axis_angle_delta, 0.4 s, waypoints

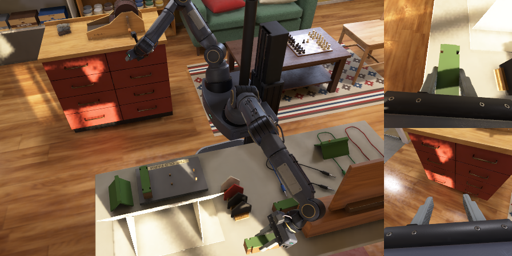R 506 -374 210, 33 -69 -64, -90 -43 0, 56. L 240 800 86, 68 -6 -73, -9 -100 0, 36. Base. Camera 569 1213 1148, -17 -69 -70, -96 28 -4

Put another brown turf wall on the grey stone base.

right position: 0.0 -0.1 0.0; rotation: 0.94 0.35 -0.03 0.1
left position: 0.4 -6.0 8.7; rotation: 0.02 -0.01 1.00 4.5; gripper: 2.6
base: 0.0 0.0 0.0
